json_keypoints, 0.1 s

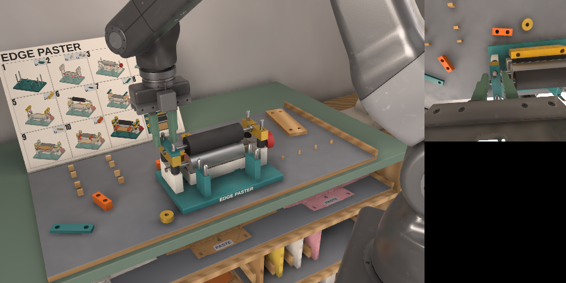R 560 -74 951, 0 0 -100, -55 -84 0, 25. Base. Camera 122 483 1319, 44 -76 -48, -87 -49 -4
{"arm": {"points": [559.4, -74.1, 1071.0, 572.0, -55.0, 951.1, 547.3, -92.6, 950.9]}, "base": [0.0, 0.0, 0.000]}

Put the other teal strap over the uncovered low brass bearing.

{"arm": {"points": [559.3, -74.4, 1074.6, 572.0, -55.2, 954.7, 547.4, -92.8, 954.5]}}
